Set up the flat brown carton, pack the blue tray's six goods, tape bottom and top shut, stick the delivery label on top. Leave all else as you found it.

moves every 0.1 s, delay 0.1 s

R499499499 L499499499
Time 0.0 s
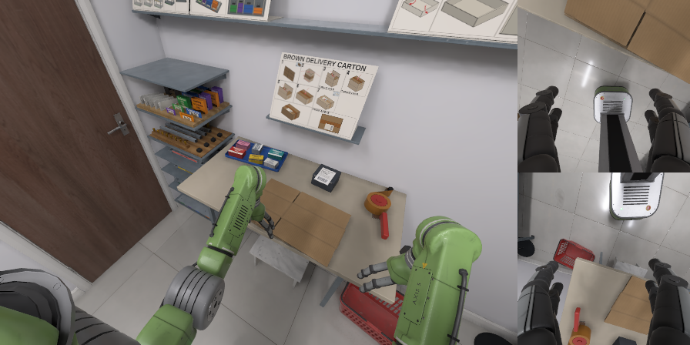C543 R589655300500600500402500519126t518426647i518574647m482574647r482426647e553620238 L493668356500600500598500480126t518574647i518426647m482426647r482574647e466621285

B502502498
B508508491
B517516482
R498500502 L498501502 B525524473
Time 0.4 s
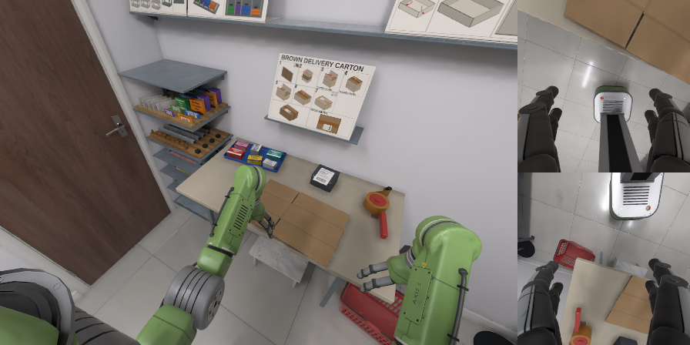C543 R589655301500600500402500519126t518426647i518574647m482574647r482426647e552620240 L492668357500600500598500480126t518574647i518426647m482426647r482574647e464621288

B533530466
B540536459
B546540454
B549544449
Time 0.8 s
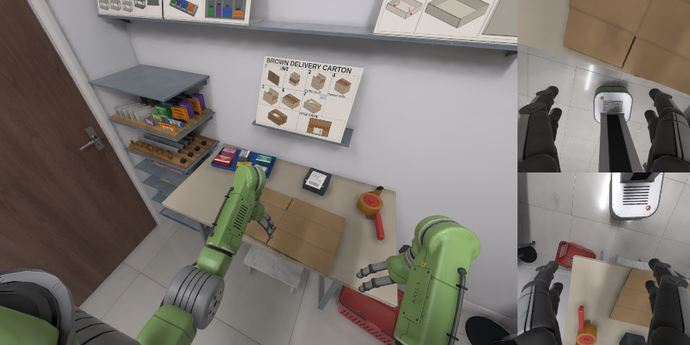C543 R589655301500600500402500519126t518426647i518574647m482574647r482426647e553620239 L493668357500600500598500481126t518574647i518426647m482426647r482574647e466621286

B551546446
B552546446
B552545447
B549543449
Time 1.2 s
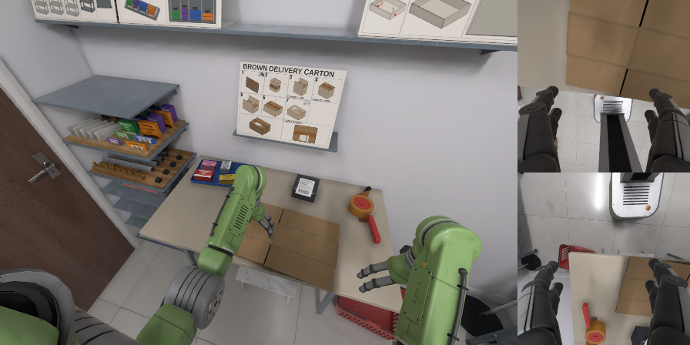C543 R590655300500600500402500519126t518426647i518574647m482574647r482426647e554620238 L493668356500600500598500481126t518574647i518426647m482426647r482574647e466621286

B545540453
B540536459
B533530466
B525523473
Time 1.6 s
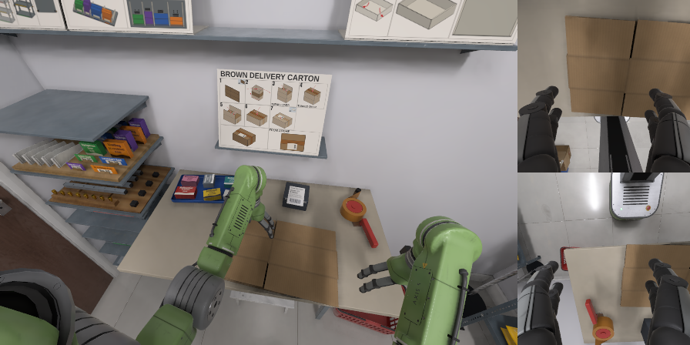C544 R590655299500600500402500519126t518426647i518574647m482574647r482426647e554620236 L493669355500600500598500481126t518574647i518426647m482426647r482574647e467621284

B517516481
B508508491
hold
hold
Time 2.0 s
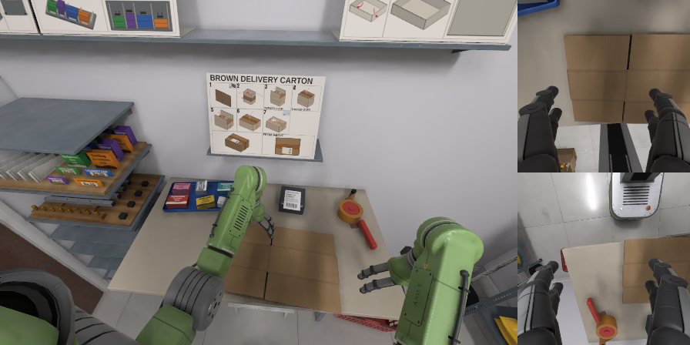C544 R590655299500600500402500519126t518426647i518574647m482574647r482426647e553620236 L493669355500600500598500481126t518574647i518426647m482426647r482574647e466621283

R501501498 L501500498 B500500500
R500506500e501507502 L500506500e501506503
R499515502e501515502 L498516502e501514502
R498523502e500522500 L498524502e500521500
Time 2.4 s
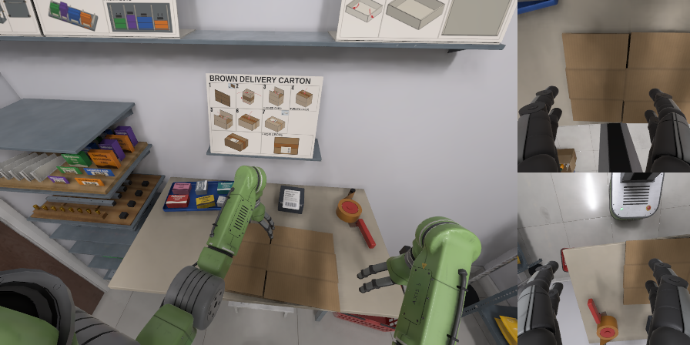C543 R589656301500600500402500519126t518426647i518574647m482574647r482426647e553621239 L493669356500600500598500480126t518574647i518426647m482426647r482574647e465621286

R498525500e500525500 L499526500e500524500
R499524498e500525500 L500524498e500525500
R500520497e500522501 L500519497e500523500
R500513497e501514501 L500512497e500516501
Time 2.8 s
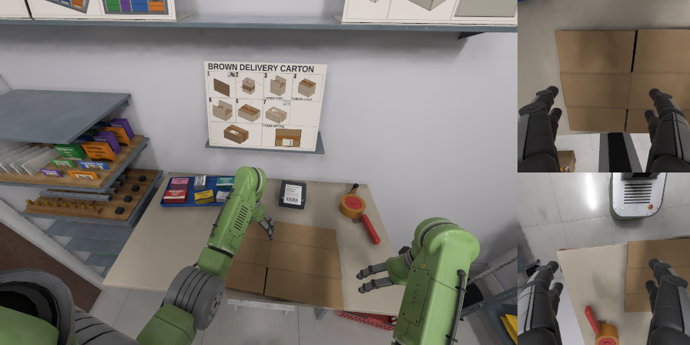C543 R589656300500600500402500519126t518426647i518574647m482574647r482426647e553621237 L493670356500600500598500481126t518574647i518426647m482426647r482574647e466622285

hold
L499500500
hold
hold
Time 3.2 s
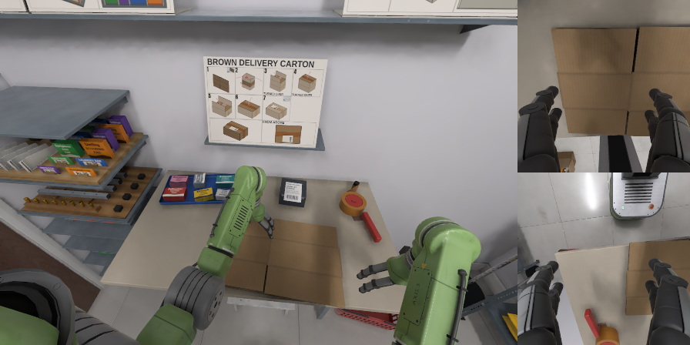C543 R589656300500600500402500519126t518426647i518574647m482574647r482426647e553621238 L493669356500600500598500480126t518574647i518426647m482426647r482574647e466622285

hold
R502503508497488491500 L499500505509503502500
R504506517494477481500 L499500511518505504500
R504508521493471477500 L499500515522506505500
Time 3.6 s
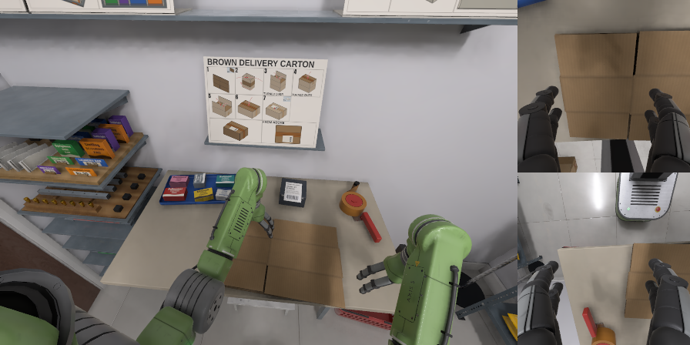C543 R591658303513599496401513504126t518426647i518574647m482574647r482426647e553622240 L493669359497599512597505477126t518574647i518426647m482426647r482574647e465625282

R504508521493471477500 L497500516522506505500
R504508521493471477500 L496499516523506505500
R504508521493470476500 L495498515523505505500
R503509521492470476500 L495497515523506504500
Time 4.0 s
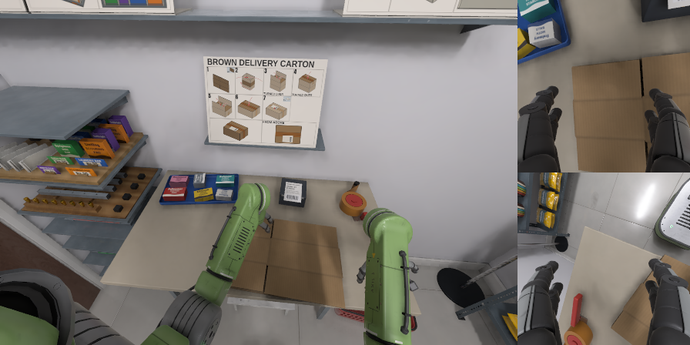C543 R594661312545589498417541462126t518426647i518574647m482574647r482426647e551628241 L491669367493590542594520473126t518574647i518426647m482426647r482574647e463632273

R503509521492471476500 L495497515522506504500
R503509521491471477500 L496497514522507504500
R503508521491470477500 L498497514521508504500
R502508521490470477500 L499497513521510504500
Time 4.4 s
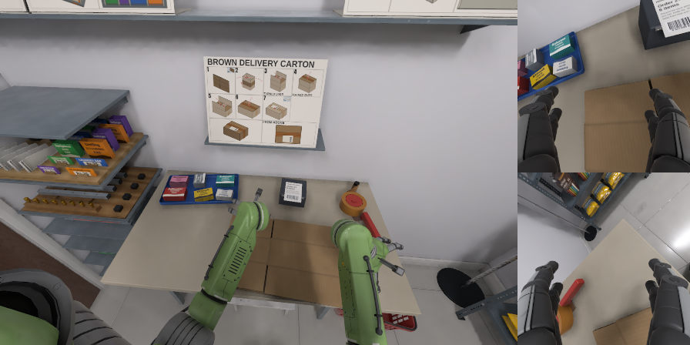C543 R596664322570571511457554428126t518426647i518574647m482574647r482426647e549633239 L490667374494573568590533472126t518574647i518426647m482426647r482574647e459638264

R502508520490471476500 L501497512520511503500
R502507520490472476500 L503497511520512503500
R502506520490472476500 L505498510519512504500
R501504520490472476500 L507499510519513505500
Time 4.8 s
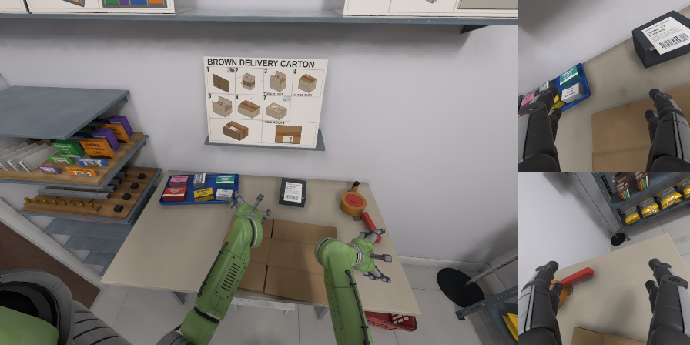C543 R598666331582548532506547412126t518426647i518574647m482574647r482426647e549637234 L492665380503552585583545469126t518574647i518426647m482426647r482574647e456642258

R501503519489472475500 L508499509519514505500
R500502519488473474500 L507499509519514506500
R499502519488473474500 L506499508518513507500
R498501519488474474500 L504499508518513507500
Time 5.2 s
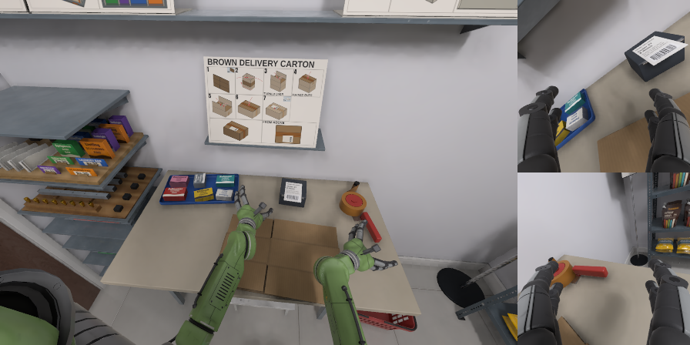C543 R598667341578527556552521417126t518426647i518574647m482574647r482426647e549639229 L496664384517530594573561467126t518574647i518426647m482426647r482574647e454644255

R497501518487475474500 L502499508519512507500
R495501518486475474500 L498498507519510508500
R494501518486475474500 L496497506519509508500
R493501518487475474500 L493496505518509508500
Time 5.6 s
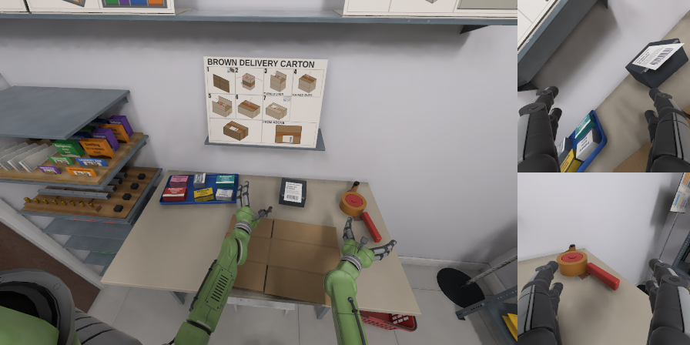C543 R596667349562515577578482440126t518426647i518574647m482574647r482426647e548640227 L496663387529507595561576475126t518574647i518426647m482426647r482574647e454646255

R492500518487475473500 L490496504517508509500
R491499517487476473500 L489496502516508509500
R491499517486476473500 L488496501515508509500
R490498516486476473500 L488498499512510510500
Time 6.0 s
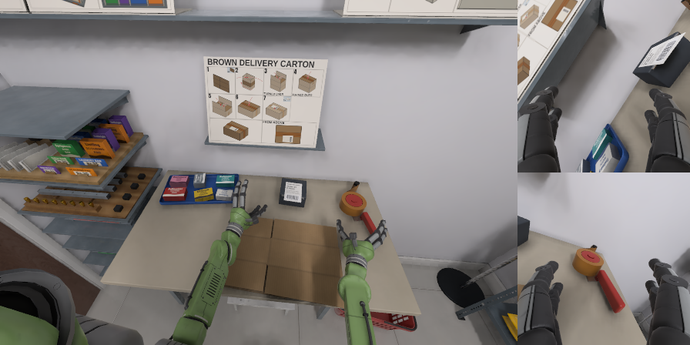C543 R592667358538512592578443475126t518426647i518574647m482574647r482426647e548640228 L492661389541490591548587488126t518574647i518426647m482426647r482574647e454646259

R490497514487476473500 L489501497510511510500
R489497513488476473500 L490503495508512510500
R490497511488476473500 L491504494506513510500
R490498507487476473500 L491505493504515511500
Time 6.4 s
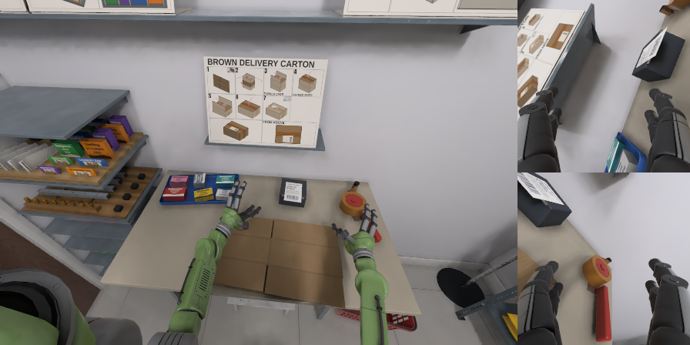C543 R587666364512520597552415510126t518426647i518574647m482574647r482426647e550638233 L488662387557487581533594492126t518574647i518426647m482426647r482574647e452645263

R489498504487476473500 L491506492503517511500
R488500501487476474500 L490506490501518511500
R488500498487475475500 L489505489500518511500
R487501494486475476500 L488503487500519512500
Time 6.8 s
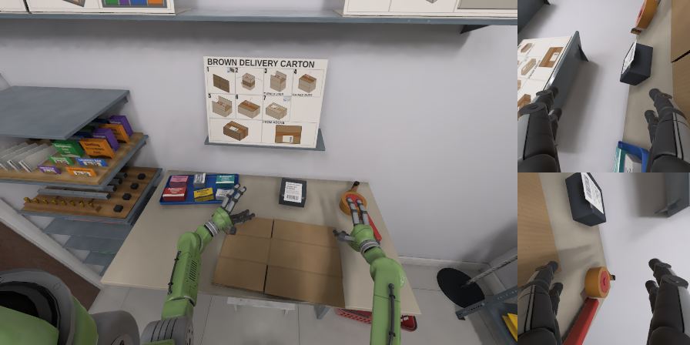C543 R581667364490537592509408538126t518426647i518574647m482574647r482426647e553636238 L485665383576496565516598488126t518574647i518426647m482426647r482574647e449643270

R486502492485475476500 L487502485500521513500
R485504489485474476500 L484500483500522513500
R484506486484473477500 L481498482501522513500
R484507483483473479500 L480498480501522513500
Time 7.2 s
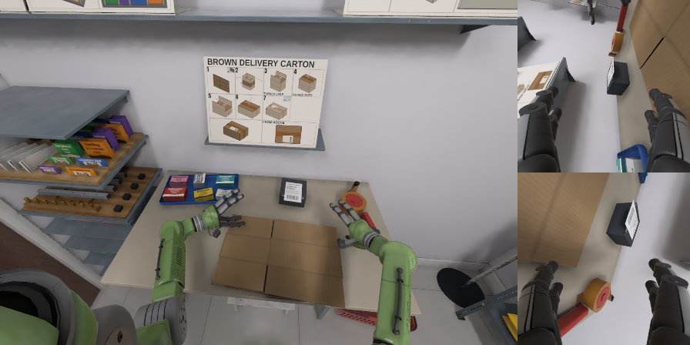C543 R575669360476562575462423551126t518426647i518574647m482574647r482426647e556632244 L478667375591511540494599487126t518574647i518426647m482426647r482574647e443639279

R484509480482474480500 L479498479502522514500
R484512478481473480500 L478499478502522514500
R484515476480473481500 L477499478502522513500
R485516475479473483500 L478501479502522512500
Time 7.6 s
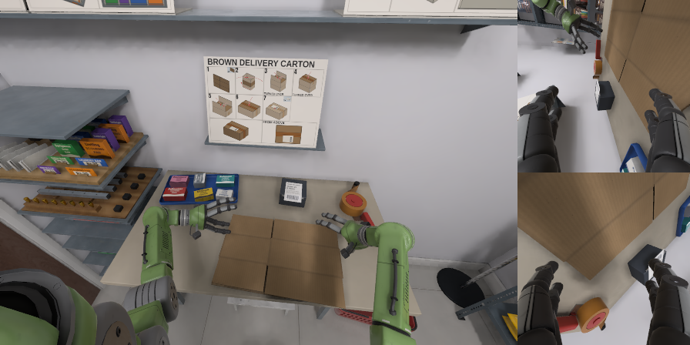C543 R569675350474585546425453546126t518426647i518574647m482574647r482426647e557628250 L469668366595528512472596494126t518574647i518426647m482426647r482574647e437634288

R485518473478473484500 L481502480502521511500
R485519473478472485500 L484503480501520511500
R486519474479474487500 L486504481501518509500
R491512483486484492500 L492501488501512505500
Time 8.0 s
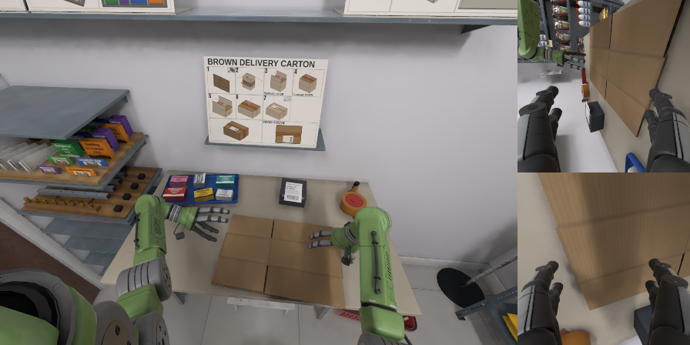C543 R564683338484598509404483523126t518426647i518574647m482574647r482426647e556625257 L461670357590542487458591506126t518574647i518426647m482426647r482574647e433627295

R496505492494494497500
R500500497498499500500
hold
hold
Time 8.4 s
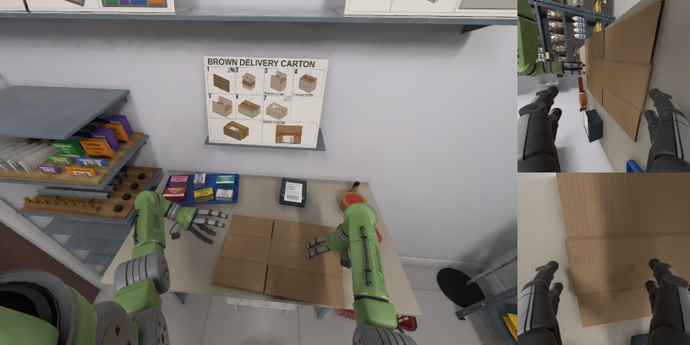C543 R563685336487599503403486518126t518426647i518574647m482574647r482426647e555624259 L460670356589543484457590508126t518574647i518426647m482426647r482574647e433625296

R500500500
hold
L501499498
L502498498
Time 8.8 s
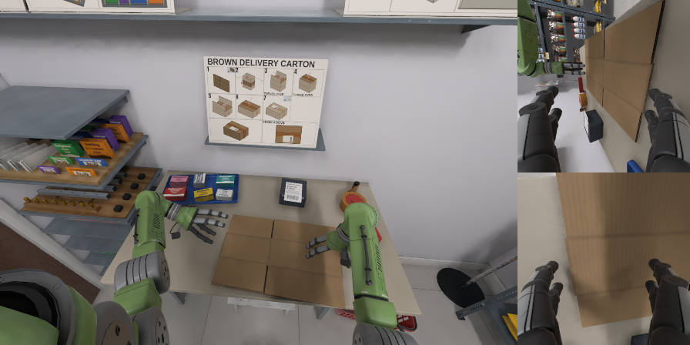C543 R563685337486599502403486518126t518426647i518574647m482574647r482426647e555624259 L461670356589543484457590508126t518574647i518426647m482426647r482574647e433625296

hold
hold
hold
R499508498500500498500 L503505497500500498500
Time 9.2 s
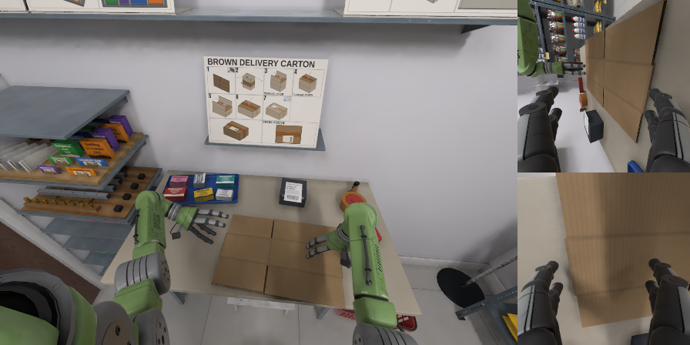C543 R563685337486599503403486518126t518426647i518574647m482574647r482426647e555624259 L461670356589543484457590508126t518574647i518426647m482426647r482574647e433625296

R498517497500500496500 L505512495499500495500
R497521496500499495500 L506515493499500493500
R497519497500499496500 L505513494499500494500
R499512497500500497500 L504508495
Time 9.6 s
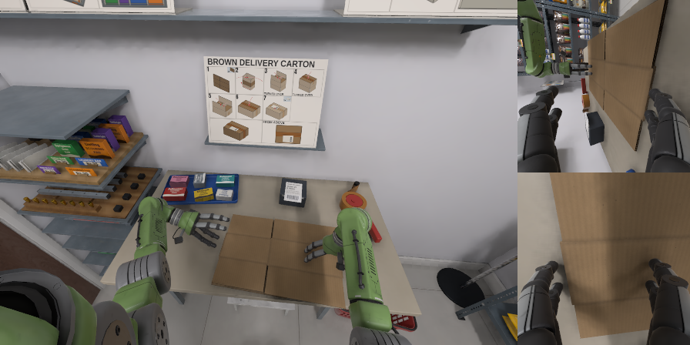C543 R562693336492600502402492518126t518426647i518574647m482574647r482426647e554627258 L463676354592536483465593507126t518574647i518426647m482426647r482574647e433627297

R500504498 L502502498500499499500
hold
L500499499500500500500
hold
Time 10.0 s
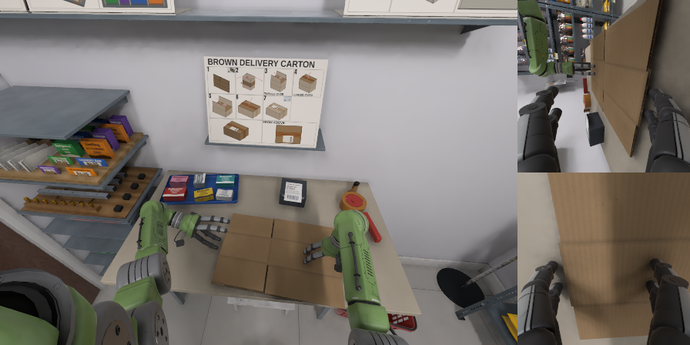C543 R562693336493600502402493518126t518426647i518574646m482574646r482426647e554628258 L463676354592535483466594506126t518574647i518426647m482426647r482574647e433628297

hold
hold
hold
R497502499 L511501497
R495502499500500501500 L522502495
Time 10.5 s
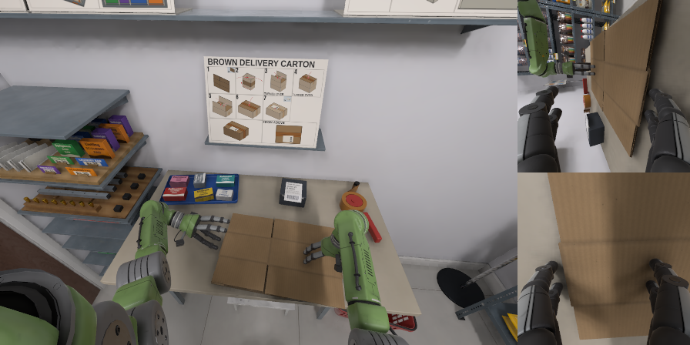C543 R562693336493600502402493518126t518426647i518574646m482574646r482426647e554628258 L463676354592535483466594506126t518574647i518426647m482426647r482574647e434628296

R494498499501500507500i500499500m500499500 L526502494501500504500
R495494499502500514500 L524499495501500509500
R497490499503500519500 L523493495502500512500t500497501
R500488499503500521500t500508503i500501500m500501500r500508503 L523486495502500511500t500494503r500494503
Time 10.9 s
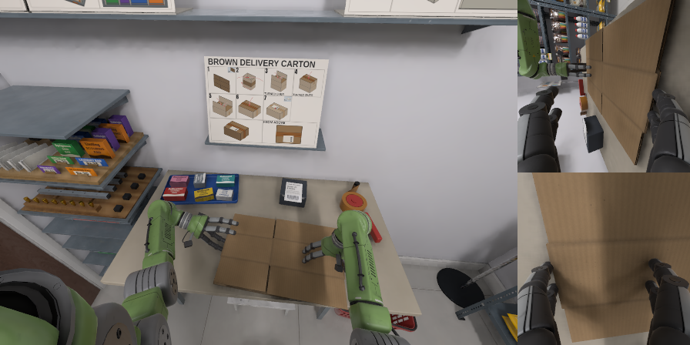C543 R560691336481598504403481517126t518419643i518573647m482573647r482418643e556627258 L472677352588545484456590508126t518580644i518426647m482426647r482580644e441632289

R503488499503500520500t500511505r500511505 L518478495502500508500t500491504r500490504
R504489499504500519500t500514506r500515506 L512472496501500505500t500488505r500487505
R505490498504500518500t500516507r500517507 L508466498500500502500t500485506r500485506
R505492498503500518500t500517507r500518507 L507459499500500500500t500485506r500485506
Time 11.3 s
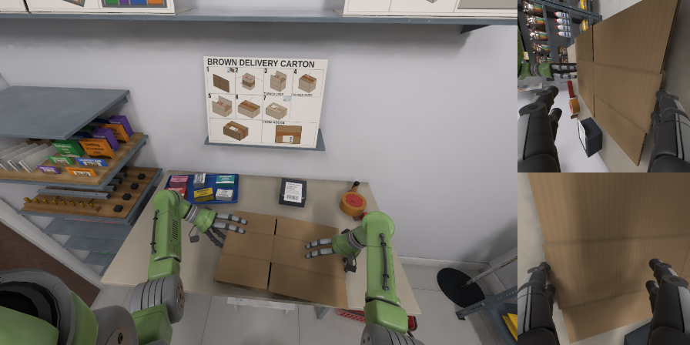C543 R562686336458590508411457516126t518418643i518574647m482574647r482418643e561625259 L476668351580558486442581511126t518580644i518426647m482426647r482580644e444630285

R505493498503500518500t500517506r500518507 L513453497t500486505r500486506
R506494498503500518500t500516505r500516506 L522449495499501498500t500488504r500488505
R506494498504500518500t500515504r500515505 L529448494499501498500
R506494498504500517500r500514505 L533450494499501496500
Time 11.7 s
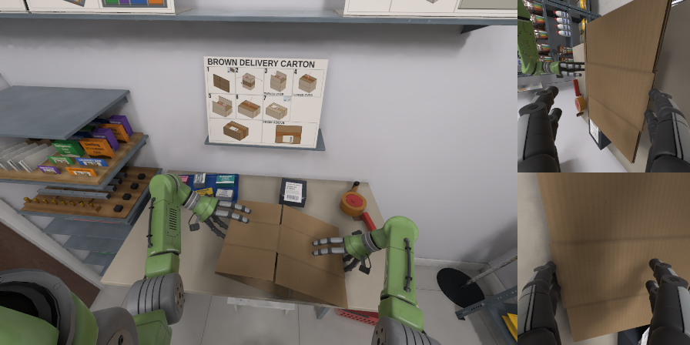C543 R565683335440579511422439514126t518426647i518574647m482574647r482426646e567623261 L481648351578561486440579511126t518572647i518426647m482426647r482572648e446622284

R507494497503501516500 L535453493498501493500r500493502e508490501
R510494497502500515500t500510503 L537456492498501490500t500495502r500495502
R514495497502500515500t500508503 L541459491497501487500t500497501r500496501
R519495497502500514500t500506502i500498501m500498501r500507502 L544461491497500484500r500496501
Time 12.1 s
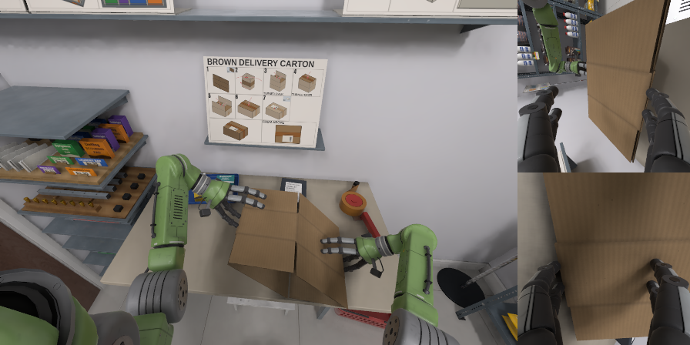C543 R569680334425564514437423511126t518431648i518576646m482577646r482431649e575621265 L494629348581556486444583510126t518571648i518426647m482426647r482572648e449617284

R522494496502500513500t500504501i500497501m500497501r500505501e526495513 L547467490497500481500t500496501e505504499
R523493495503500514500t500496499m500497501r500499500 L547474490496500479500t500499500r500498500
R520491495503500515500t500491497i500498501r500492497 L543485491496500478500
R514488496503500516500t500491497i500498501r500490497 L538498493496500477500t500500501r500499500
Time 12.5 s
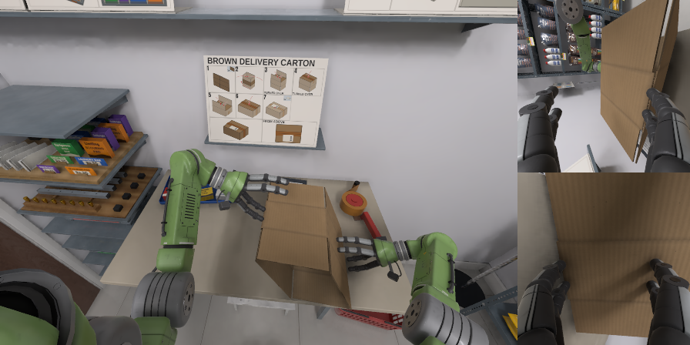C543 R579676333413546516455411508124t518434649i518574646m482574646r482435650e587617271 L513615345592536483464593507126t518570648i518426647m482426647r482570648e453619282

R504486498503500517500 L527513494496500477500t500503500r500502500
R493487501503500517500 L515526497496500478500t500508498r500507498
R477491504502499516500m500503499 L498538500496500479500t500517495r500506498
R468493506503499515500i500501500m500503499 L480539503497499480500t500511496r500504499
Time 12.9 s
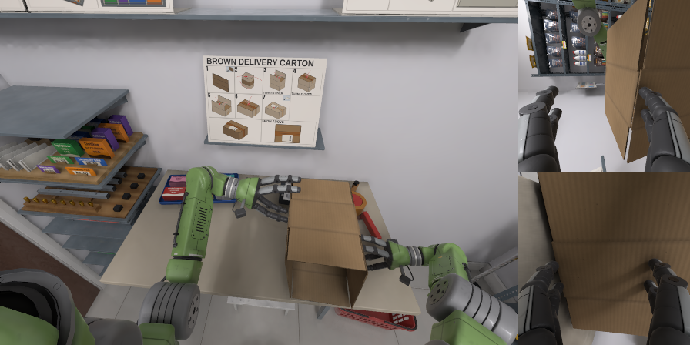C543 R579671332404520518480402504126t518426646i518572647m482572647r482427647e594614277 L521619343598510481490600502126t519570648i518426647m482426647r482570648e453627279

R462495506503500513500 L469543503497499484500t500507497r500504499
R460497506502500509500 L466545503498500488500
R465498504501500506500 L468547503
R471499504501500504500i500501499m500501500 L474550503500500498500t499500500
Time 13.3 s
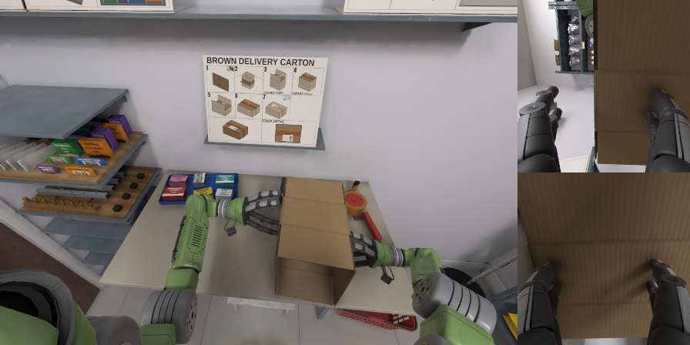C543 R566669335402503518497400501126t518425646i518574647m482574646r482424646e588618278 L509637345598491482509600498126t519578645i518426647m482426647r482573647e450632280

R478499503t500501501r500504501 L481552502501500505500t500499501r500502499
R485499502 L488550501502500510500t500498501
R492499500m500499500r500505501 L499532499501500508500t500498501
R497497498r500504501 L507511497t500497501
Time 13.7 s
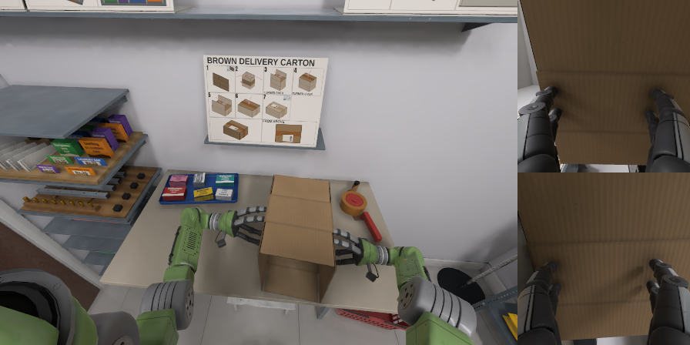C543 R558669336402501518499400500126t518426647i518574646m482575646r482425646e584620276 L502657346598498482502600500126t518577646i518425646m482425646r482575646e448634285

R499489498t500501500r500503501 L508491497r500499501
R498481498 L504482498501500501500i500502501
R497484498i500499501 L502485498t500497501r500498501
R496493499500500501500t500502501m500499501r500503502 Li500503501m500502501
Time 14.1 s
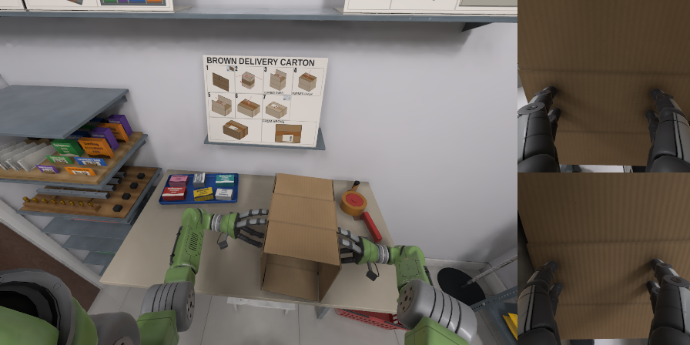C543 R558664336402501518499400500126t518425646i518575646m482575646r482426646e582619274 L504654346598500482500600500126t518576646i518424646m482425646r482575647e448633283

Rm500498501 L502498499r500498500
Lt500497501i500504502
Li500504502m500503501
Li500505502r500498501
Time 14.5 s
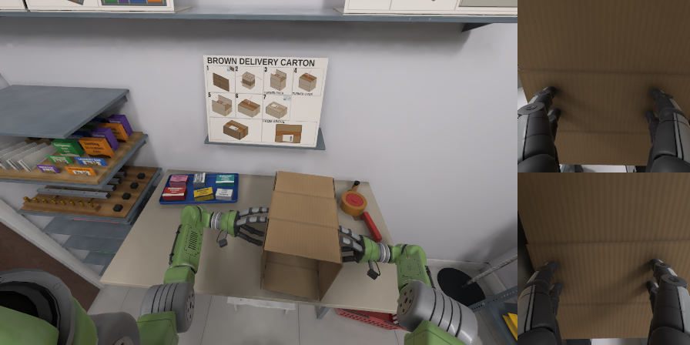C543 R558664336402500518500400500126t518425647i518574647m482574646r482426647e582619274 L504654346598500482500600500126t518575646i518424646m482425646r482575646e449633283

hold
Ri500499500r500504501 Lt500496502m500503501
Rt500503500 Li500505502m500503501r500497501 B500500502
Rm500498501 Li500506502 B500499505
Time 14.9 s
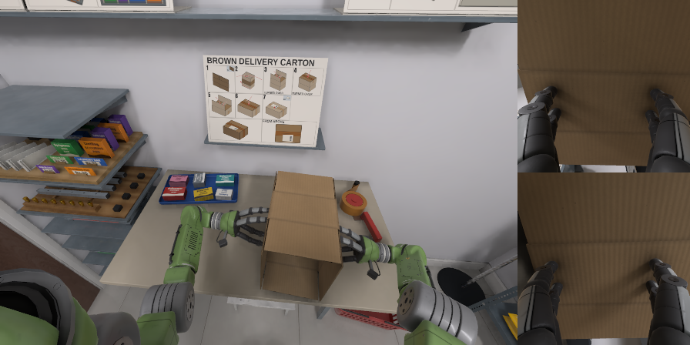C543 R558664336402500518500400500126t518425647i518574647m482574646r482426646e582619274 L504654346598500482500600500126t518575646i518425646m482425646r482575646e449633283

Lm500504501 B501499508
Rt500502501 Lt500495501 B501498510
R497499499i500498501 Lt500495502m500504502r500497502 B501498512
Lm500503502 B500497514
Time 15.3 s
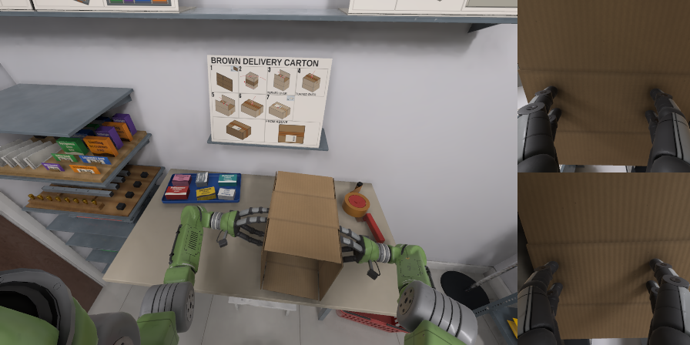C543 R558664336402500518500400500126t518426646i518574646m482575646r482426646e582619275 L504654346598500482500600500126t518575646i518425646m482426646r482575646e449633283

Rt500502501r500504502 Lt500495502i500506503 B501497516
B501497517
Lr500497501 B501497518
Rm500497501 Lt500495502i500506502r500497501 B501497518
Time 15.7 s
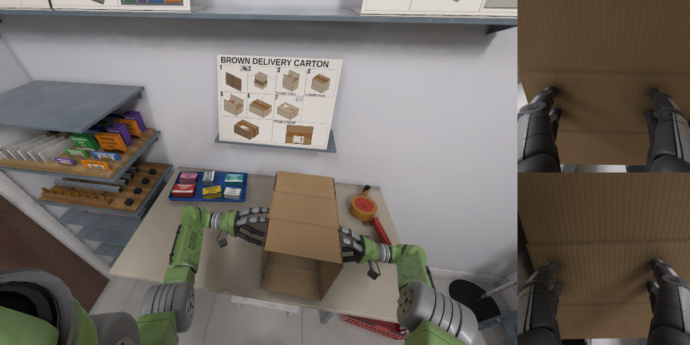C543 R558664336402500518501400500126t518426646i518574646m482574646r482426647e582619275 L504654346598501482499600500126t519574647i518426647m482426647r482574647e448633283

B501497517
B501497516
B500497515
B500498513
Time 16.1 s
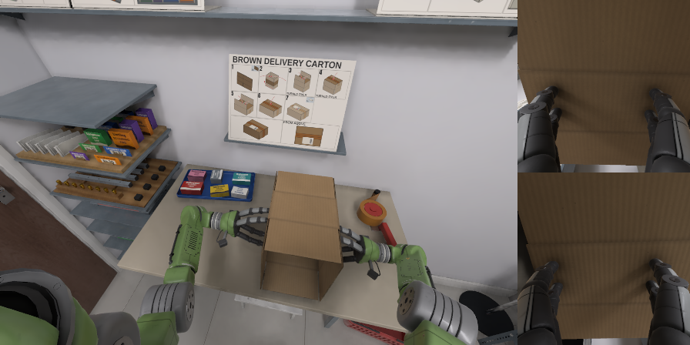C543 R558664336402500518500400500126t518426647i518574647m482574646r482426647e582619274 L504654346598501482499600500126t519574647i518426647m482426647r482574647e449633282

B500499511
Rm500497502 Lt500495501r500497500 B501499509
Rt500501501i500498501 B501499506
hold
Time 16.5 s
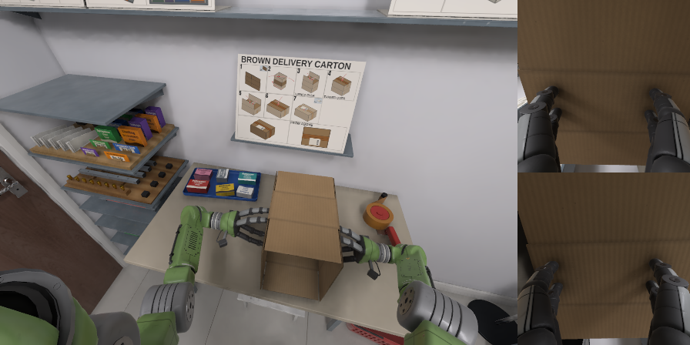C543 R558664336402500518501400500126t518426647i518574647m482574647r482426647e582619275 L504654346598501482499600500126t519574646i518426647m482426647r482574647e449633283

B500499502
Rm500497501 Lm500504501 B500499503
B500499505
Lt499494502 B500499508
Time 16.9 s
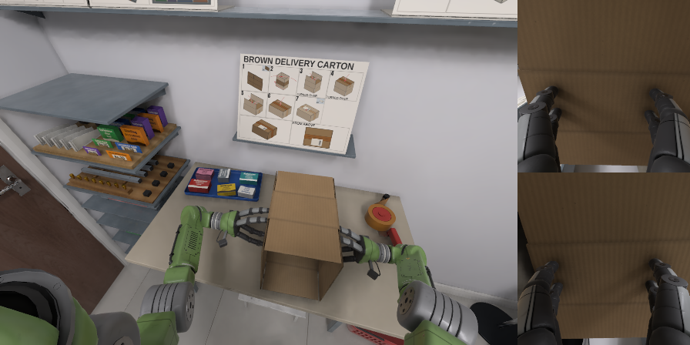C543 R558664336402499518501400500126t518426647i518574647m482574647r482426647e582619274 L504654346598500482500600500126t519574646i518426647m482426647r482574646e449633283

B500498511
Lr500498502 B501498513
Rm500498500 B501497514
Lm500503501 B501497516
